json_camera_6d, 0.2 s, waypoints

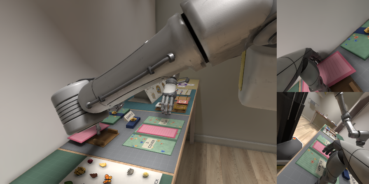R 179 100 982, -1 99 14, -40 12 -91, 99, tips 9 -7 133, 25 109 135, 6 109 135, -11 109 131. L -230 183 860, 4 96 27, 87 10 -48, 91, tips 10 3 134, 24 -104 136, 7 -104 135, -11 -105 131. Camera 426, -4 -96 -27
{"right": {"position": [0.179, 0.100, 0.982], "rotation": [0.918, 0.068, -0.390, -0.395, 0.125, -0.910], "gripper": 0.099, "thumb": [0.009, -0.007, 0.133], "index": [0.025, 0.109, 0.135], "middle": [0.006, 0.109, 0.135], "ring": [-0.011, 0.109, 0.131]}, "left": {"position": [-0.230, 0.183, 0.860], "rotation": [0.487, -0.254, 0.835, 0.872, 0.096, -0.480], "gripper": 0.091, "thumb": [0.010, 0.003, 0.134], "index": [0.024, -0.104, 0.136], "middle": [0.007, -0.104, 0.135], "ring": [-0.011, -0.105, 0.131]}}

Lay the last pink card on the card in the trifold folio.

{"right": {"position": [0.179, 0.100, 0.982], "rotation": [0.918, 0.068, -0.390, -0.395, 0.125, -0.910], "gripper": 0.099, "thumb": [0.009, -0.006, 0.133], "index": [0.025, 0.108, 0.135], "middle": [0.006, 0.109, 0.135], "ring": [-0.011, 0.110, 0.131]}, "left": {"position": [-0.229, 0.177, 0.858], "rotation": [0.487, -0.254, 0.835, 0.872, 0.096, -0.480], "gripper": 0.090, "thumb": [0.010, 0.001, 0.134], "index": [0.024, -0.106, 0.136], "middle": [0.007, -0.105, 0.135], "ring": [-0.011, -0.104, 0.131]}}
